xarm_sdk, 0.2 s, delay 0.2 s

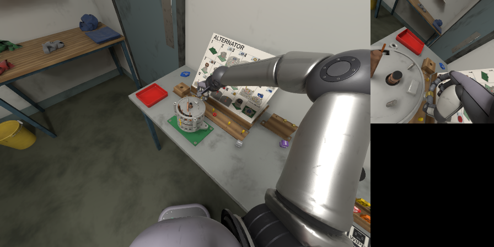R 595 -138 154, -1 0 -100, 96 28 -1, 3, tips 12 27 90, 17 48 91, 5 37 55, -8 34 49. Base. Head -6 54. Camera 123 -11 612, 58 -5 -81, -10 -100 0
arm.set_servo_cartesian([595.1, -137.8, 154.5, -179.6, 0.1, 106.1])
arm.set_gripper_position(28)
arm.move_thumb(12.4, 27.1, 89.9)
arm.move_index(17.5, 47.9, 91.5)
arm.move_middle(5.4, 36.7, 54.8)
arm.move_ring(-8.1, 33.9, 49.0)
base.move(0.0, 0.0, 0.0)
head.move(-5.6, 54.4)

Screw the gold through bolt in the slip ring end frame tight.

arm.set_servo_cartesian([595.3, -137.7, 154.8, -179.9, 0.2, 134.1])
arm.set_gripper_position(93)
arm.move_thumb(14.2, 22.2, 89.9)
arm.move_index(15.4, 52.0, 90.8)
arm.move_middle(5.4, 36.7, 56.2)
arm.move_ring(-8.1, 33.9, 50.4)
base.move(-0.1, 0.0, 0.0)
head.move(-5.5, 54.3)
